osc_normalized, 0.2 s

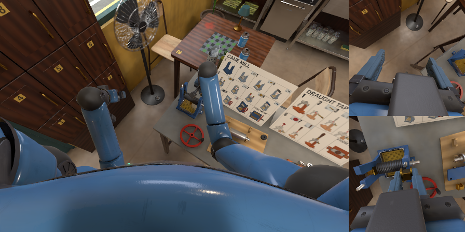R 566 -123 1023, 20 -11 -97, -50 -87 0, 24. L 445 313 1125, 55 15 -82, 26 -97 0, 94. Base. Camera 91 4 1708, 43 3 -90, 7 -100 0

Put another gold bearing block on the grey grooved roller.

[0.000, 0.000, 0.000, 0.000, 0.000, 0.000, 0.99, 0.000, 0.000, 0.000, 0.000, 0.000, 0.000, -1.00, 0.000, 0.000, 0.000]
